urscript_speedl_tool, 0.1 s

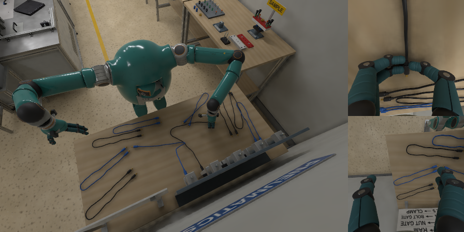R -487 719 265, 0 100 0, 92 0 40, 126, tips 0 -75 146, 12 74 147, -12 74 147. L 271 973 465, 16 99 0, 7 -1 100, 6, tips 0 13 129, 12 -9 130, -12 -10 130. Base. Camera 974, 2 88 47, 100 -2 0

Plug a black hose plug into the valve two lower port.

speedl(in_tool([0.000, 0.000, 0.000, 0.00, 0.00, 0.00]), a=5) # right
rq_move(0) # right
set_thumb([0.000, 0.000, 0.000]) # right
set_index([0.000, 0.000, 0.000]) # right
set_middle([0.000, 0.000, 0.000]) # right
speedl(in_tool([0.000, 0.000, 0.000, 0.00, 0.00, 0.00]), a=5) # left
rq_move(255) # left
set_thumb([0.000, 0.000, 0.000]) # left
set_index([0.000, 0.000, 0.000]) # left
set_middle([0.000, 0.000, 0.000]) # left
set_base([0.000, 0.000, 0.00])
